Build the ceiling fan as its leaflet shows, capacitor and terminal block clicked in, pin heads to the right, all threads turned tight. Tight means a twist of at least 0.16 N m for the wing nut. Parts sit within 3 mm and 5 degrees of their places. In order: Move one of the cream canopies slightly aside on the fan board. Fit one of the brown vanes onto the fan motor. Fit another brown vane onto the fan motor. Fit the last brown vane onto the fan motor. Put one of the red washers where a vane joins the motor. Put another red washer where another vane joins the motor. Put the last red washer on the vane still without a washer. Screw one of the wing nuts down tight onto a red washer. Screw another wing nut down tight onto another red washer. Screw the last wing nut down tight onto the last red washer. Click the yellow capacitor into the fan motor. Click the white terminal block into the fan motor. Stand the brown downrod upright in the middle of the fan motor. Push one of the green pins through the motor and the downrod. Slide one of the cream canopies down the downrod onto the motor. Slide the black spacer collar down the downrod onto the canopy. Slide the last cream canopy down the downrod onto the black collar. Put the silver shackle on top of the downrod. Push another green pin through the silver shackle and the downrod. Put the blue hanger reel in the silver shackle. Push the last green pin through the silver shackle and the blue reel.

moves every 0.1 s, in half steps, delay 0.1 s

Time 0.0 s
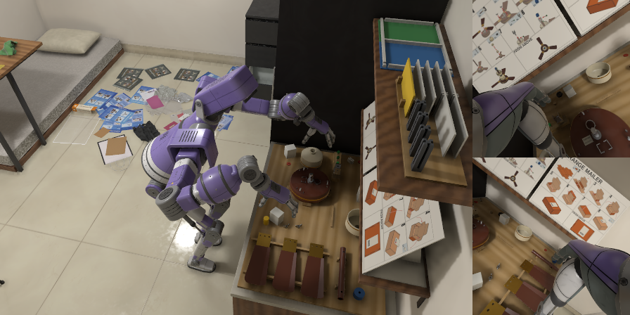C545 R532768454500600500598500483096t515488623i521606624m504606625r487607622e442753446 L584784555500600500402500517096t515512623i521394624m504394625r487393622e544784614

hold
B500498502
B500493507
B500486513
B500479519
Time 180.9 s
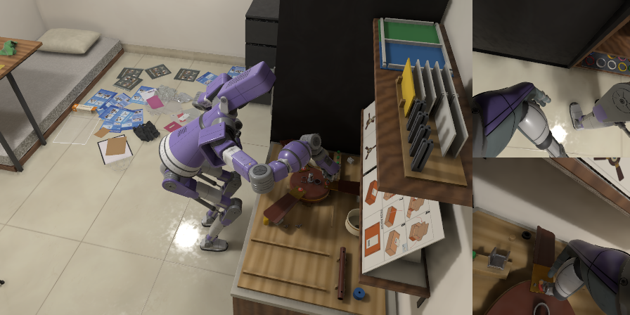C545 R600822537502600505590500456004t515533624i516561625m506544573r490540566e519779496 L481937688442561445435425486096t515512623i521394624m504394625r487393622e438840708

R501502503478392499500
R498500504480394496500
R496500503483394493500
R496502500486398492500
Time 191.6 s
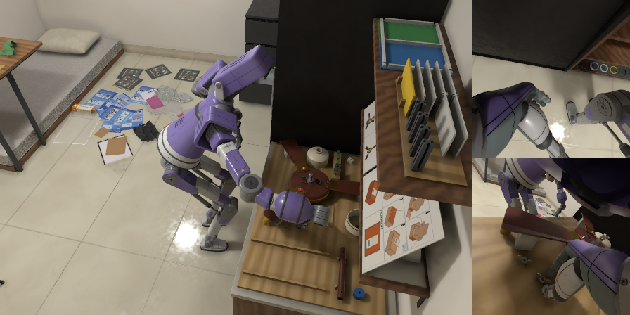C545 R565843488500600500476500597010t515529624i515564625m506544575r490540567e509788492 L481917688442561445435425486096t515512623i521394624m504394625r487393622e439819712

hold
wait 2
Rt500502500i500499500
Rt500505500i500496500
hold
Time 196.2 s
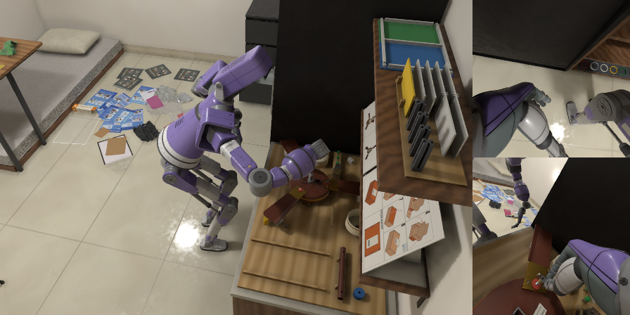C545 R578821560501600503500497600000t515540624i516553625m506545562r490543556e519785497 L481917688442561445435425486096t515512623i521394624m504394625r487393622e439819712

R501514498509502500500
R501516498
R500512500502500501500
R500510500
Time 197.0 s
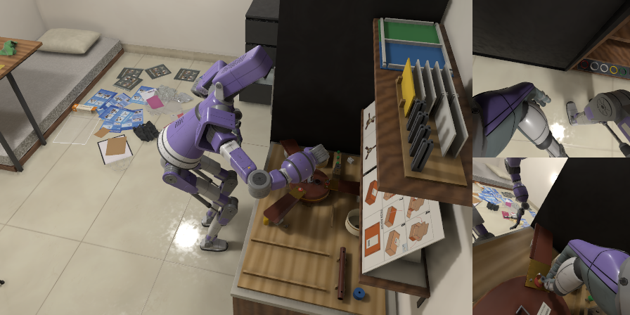C545 R578825560501600507500493600000t515540624i516554625m506545562r490543556e518787497 L481917688442561445435425486096t515512623i521394624m504394625r487393622e439819713

hold
Rt501504499i501496499
R498498499501498498500t501500500i500499500
Rt500499500i500501500
R497500501499500497500t500498500i500501500
R493500501495502488500t500498500i500502500
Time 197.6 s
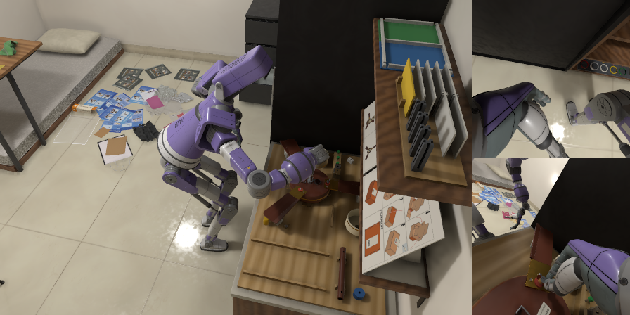C545 R578825560501600508499492600000t515539624i516555626m506545562r490543556e518787497 L481917688442561445435425486096t515512623i521394624m504394625r487393622e439819713

R487502500492502477500t500497500i500503500
R482502499490500472500t500496500i499505500m500499504r500499504
R483502502491506475500t500496500i499505500r500498506
R490502501493540487500m500499508r500497507
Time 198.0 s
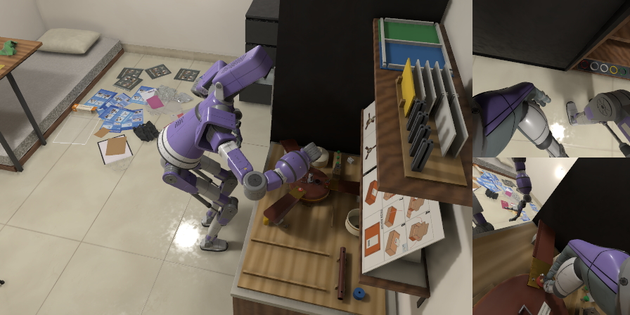C545 R576825560516599502500498600001t515536624i516558626m506545563r490542557e512786493 L481917688442561445435425486096t515512623i521394624m504394625r487393622e439819713

R497500501496576498500m500500505r500499506
R501498503503594504500m500500503r500500504
R503498504507598508500m500500502
R505500503510600510500m500500502r500500501
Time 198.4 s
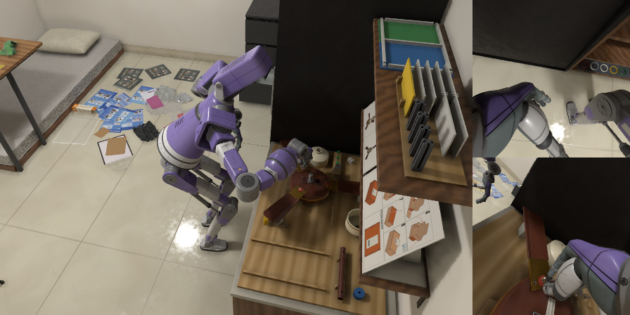C545 R575825560518598490544501590005t515533624i515561626m506544570r490540565e506783490 L481917688442561445435425486096t515512623i521394624m504394625r487393622e439819713

R506500501515602510500m500500502r500500501
R505500498519606508500m500500502e532510517
R505500496521608507500t501500500m500500502
R503500495524606502500m500500502
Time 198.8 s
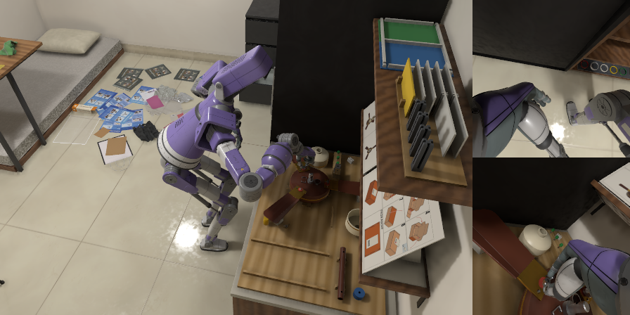C545 R575825560503600493594500535006t514532624i516562626m506544572r490540566e510785492 L481917688442561446435425486096t515512623i521394624m504394625r487393622e439819713

R500500496524606497500
R498500495522606494500e551522537
R497500496518604492500t502501500
R496500498511574492500i500500499
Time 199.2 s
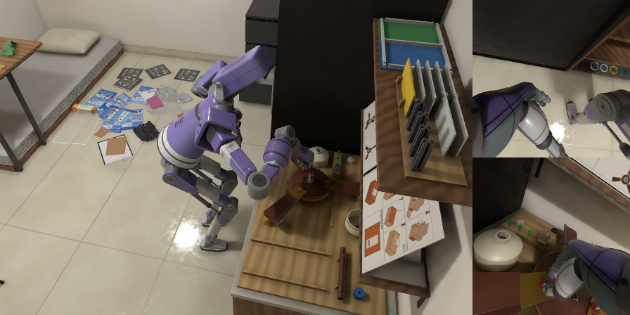C545 R575825560504600509591500459006t514532624i516561626m506544574r490540566e519790498 L481917688442561446435425486096t515512623i521394624m504394625r487393622e439819712

R498500499504534497500
R500500500500508500500t502502500
Ri500501500
Rt501508498i500495499m500500499r500500499
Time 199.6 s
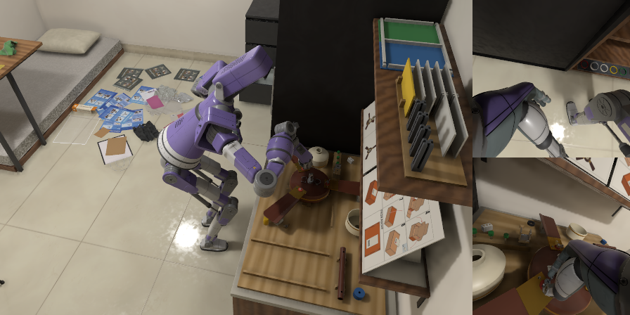C545 R575825560511599511572500431006t515531624i516561625m506544574r490540566e524793503 L481917688442561446435425486096t515512623i521394624m504394625r487393622e439819713

Rt502514495i502488496m500500497r500500497
R502500501499486502500t501509497i501493498
R504494502492444507500t502505499m500500497r500500497
R504486502484406509500t502502500m500500497r500500497e451462455
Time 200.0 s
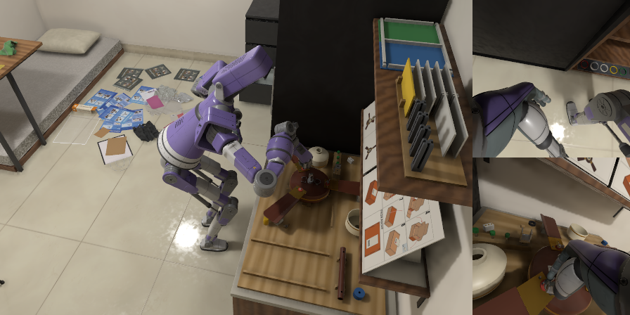C545 R575825560510599511575500434000t514538622i517554623m507544572r490540564e524793503 L481917688442561445435425486096t515512623i521394624m504394625r487393622e439819713

R503482504477388508500t501493502i498508503m500499500r500500499e447458455
R500482504477386505500i499507503m500500502r500500504
R498488504478394499500
R499494502489438496500m500500502
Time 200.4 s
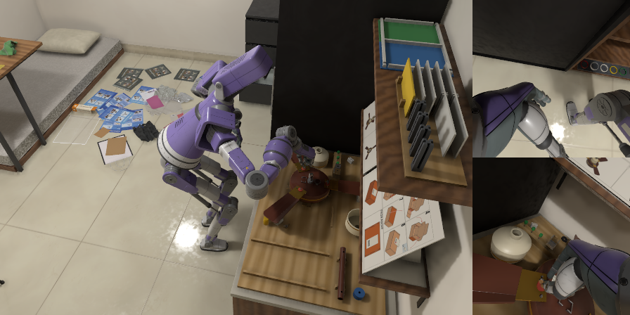C545 R575822560500600498600500503002t515535624i516560625m507543571r490540563e514785494 L481917688442561445435425486096t515512623i521394624m504394625r487393622e439819712

R500498500498480499500m500500502
hold
hold
R500498500496478498500
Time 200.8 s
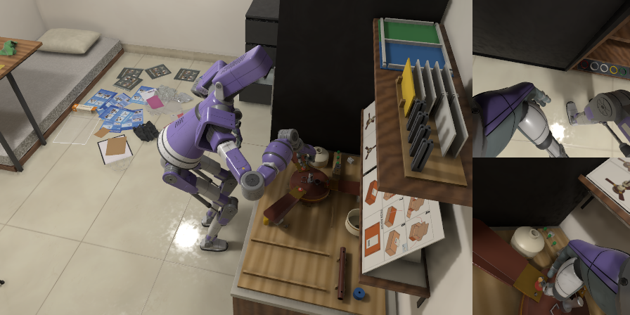C545 R575821560502600493595500531005t515532624i516561626m507544574r490540566e511784492 L481917688442561445435425486096t515512623i521394624m504394625r487393622e439819712

R497498501491454495500
R497500501488428493500
R496500500487408491500
R496500500490400490500
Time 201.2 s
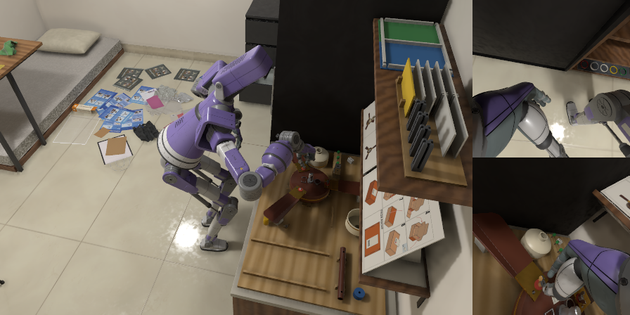C545 R575821560508599489581500558005t515532624i516561626m507544574r490540566e508783491 L481917688442561445435425486096t515512623i521394624m504394625r487393622e439819712

R496500498494400490500
R497502496498398492500
R500502496499394497500
R502500496499390502500e565514535
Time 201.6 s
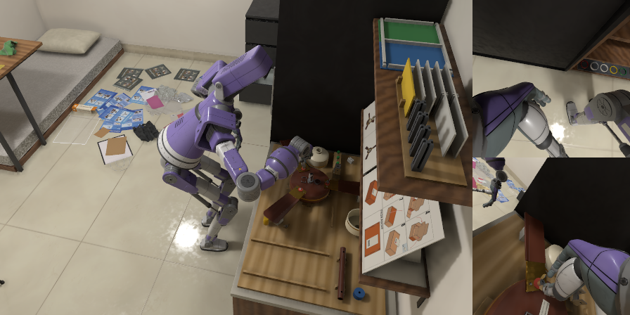C545 R575821560521598495520500598005t515532624i516561626m507544574r490540566e507784491 L481917688442561445435425486096t515512623i521394624m504394625r487393622e439819712

R502498496499386506500
R503498499494384511500
R504500500489386512500e604498586
R504508502487406511500e579482573
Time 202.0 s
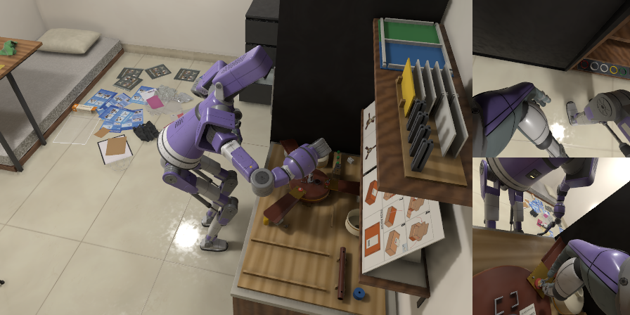C545 R575821560515598511442500581005t515532624i516561626m507544574r490540566e524787501 L481917688442561446435425486096t515512623i521394624m504394625r487393622e439819713

R500522500492452507500e539486537
R498528499498506499500e493498492
R496518498505564491500e445510447
R495506497508600489500e413514425
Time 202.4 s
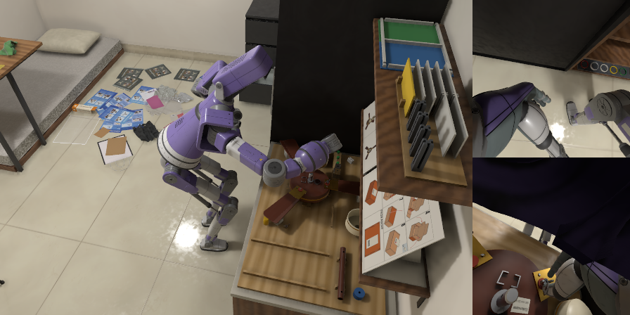C545 R575825560507599511416500555005t515532624i516561626m507544574r490540566e533785509 L481917688442560445435425486096t515512623i521394624m504394625r487393622e439819713

R496500500508612489500
R496498503505612491500
R498498504503612495500t501501500
R500498504501606498500i499500499
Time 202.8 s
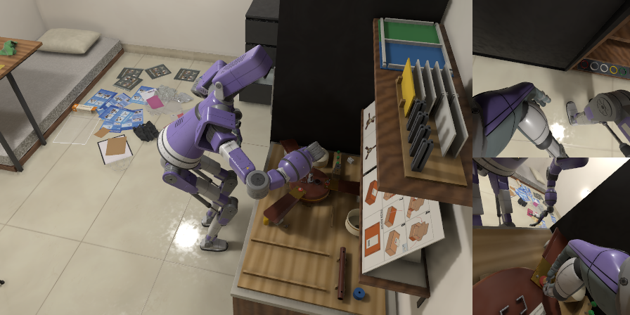C545 R575826560520598503478501598006t514532624i516562626m507544574r490540566e514786494 L481917688442561445435425486096t515512623i521394624m504394625r487393622e439819712

R502498505504602502500
R504498505504598505500i499499499e486488492
R504498502507596508500t502501500
R504498500513600509500
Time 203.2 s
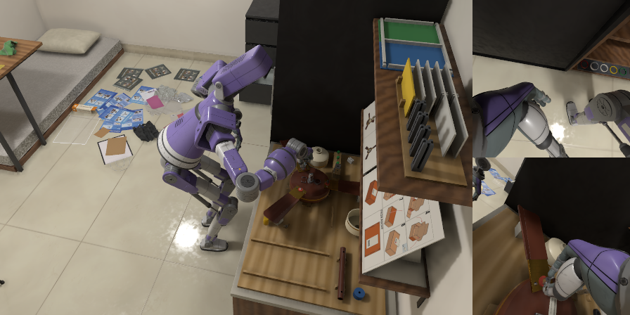C545 R575826560516598489551501586006t514532624i515562625m507544574r490540566e506783490 L481917688442561445435425486096t515512623i521394624m504394625r487393622e439819712

R505500498518608510500
R505500496520612509500e537510520
R505498496523614503500
R502500496525614500500
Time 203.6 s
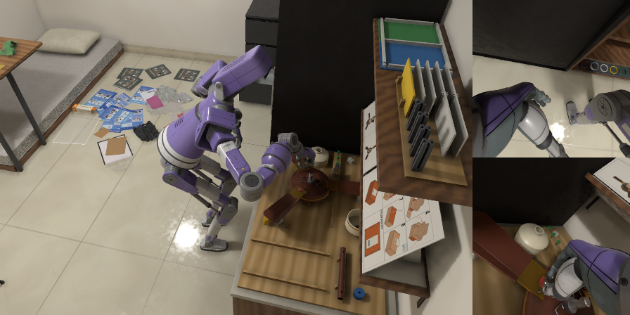C545 R575826560501600494597500525006t515532624i515561625m507544574r490540566e511785492 L481917688442561446435425486096t515512623i521394624m504394625r487393622e439819712

R497500496523614495500i500499501e553518536
R497500496521614491500t501502500
R496500498514586492500
R498502499505538496500
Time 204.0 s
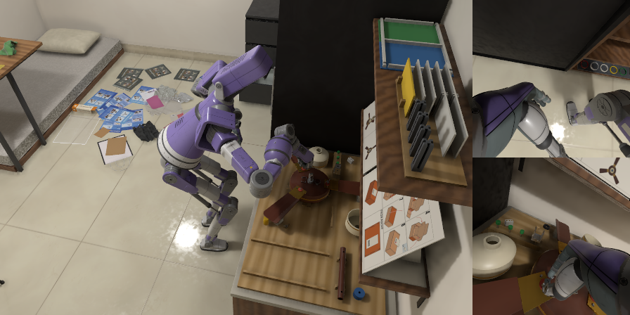C545 R575825560507599510583500444006t515532625i515561626m507544574r490540566e522789500 L481917688442561446435425486096t515512623i521394624m504394625r487393622e439819712

hold
Ri499500499
Rt501503499
hold
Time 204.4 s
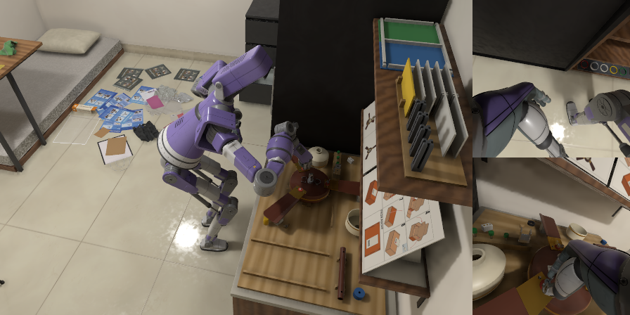C545 R575825560511599511572500431006t515532625i515561626m507544574r490540566e524791503 L481917688442561446435425486096t515512623i521394624m504394625r487393622e439819712

R500498500499490502500
R504492502492450507500e474478472
R504486502485408510500e452466458
R503482504479388509500e446466457
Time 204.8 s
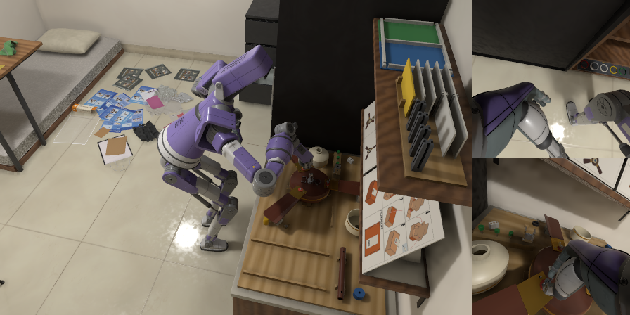C545 R575825560507599510582500443004t515533624i515561625m507544574r490540566e522789501 L481917688442561445435425486096t515512623i521394624m504394625r487393622e439819712

R500482504477384504500t500499500i500501500e446468461
R500486504478384499500
R498492504478384495500
R496496503482392490500
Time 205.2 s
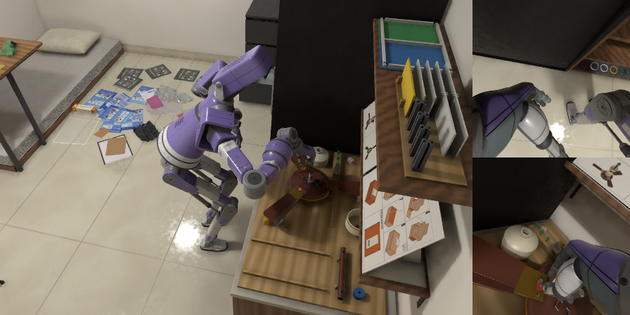C545 R575822560501600494597501523004t516533624i515561625m507544574r490540566e512783493 L481917688442561445435425486096t515512623i521394624m504394625r487393622e439819712

R495500502486394488500
R496500500492396489500
R497500496496400491500
R499500497499398493500
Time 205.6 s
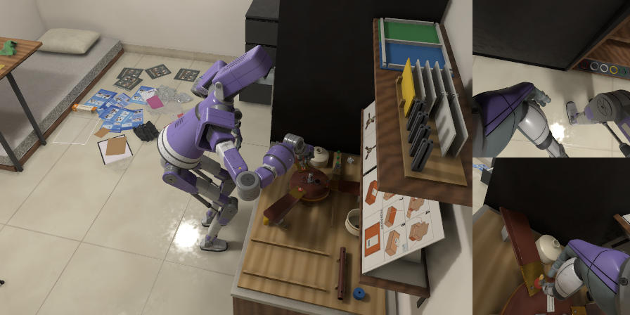C545 R575821560515598489553501585005t515533624i516562625m507544574r490540566e506782490 L481917688442561445435425486096t515512623i521394624m504394625r487393622e439819712

R501500498502398496500e540508519
R502500496499394502500
R502500496497388505500
R503500499495388509500
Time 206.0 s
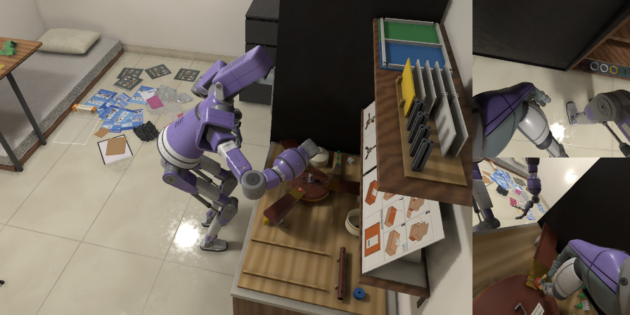C545 R575821560521598504480500598005t515533624i516562625m507544574r490540566e514784494 L481917688442561445435425486096t515512623i521394624m504394625r487393622e439819712

R504500500491386513500e604500586
R504506500489406512500e581480573
R502520501492448507500
R498528499498508499500
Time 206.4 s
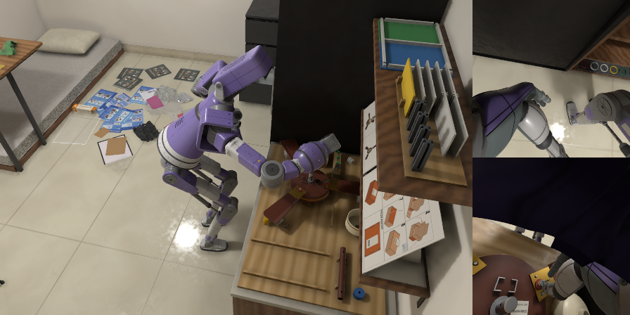C545 R575822560506599512416499555005t515533624i516562625m507544574r490540566e533784509 L481917688442561446435425486096t515512623i521394624m504394625r487393622e439819712

R496520498505564491500
R495508497508600489500
R495500502508614489500
R496498503505614491500i500499500e404482434
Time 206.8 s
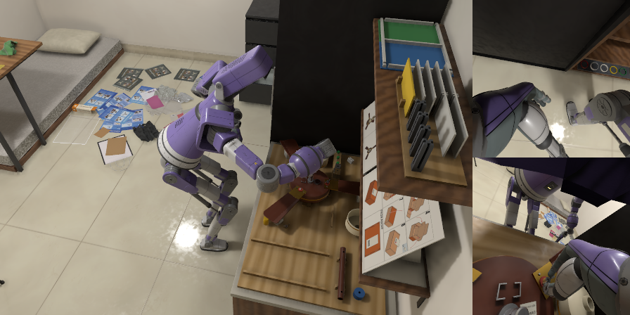C545 R575826560514599510441500580006t514533624i516562625m507544574r490540566e524786501 L481917688442561445435425486096t515512623i521394624m504394625r487393622e439819712

R498498504503610495500
R500498504501604498500
R502498505503600504500t501500501i500498500
R503498504504596505500
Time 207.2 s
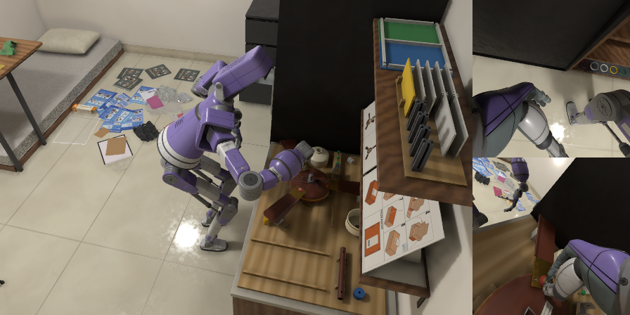C545 R575826560520598495518501598006t514532624i516562626m507544574r490540566e508782491 L481917688442561445435425486096t515512623i521394624m504394625r487393622e439819713

R504498502507598508500
R504500500511600508500t502501500
R505500498518608510500
R505498496520610509500e535506519
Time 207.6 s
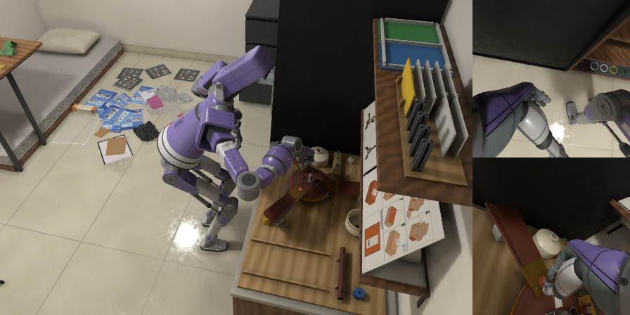C545 R575826560508599489579501561006t514532625i516562626m507544574r490540566e508782490 L481917688442561445435425486096t515512623i521394624m504394625r487393622e439819713

R503500495525614504500t501501499
R502500496525616500500
R499500497523616495500i499499499e557516538
R497500496521614491500t501502499
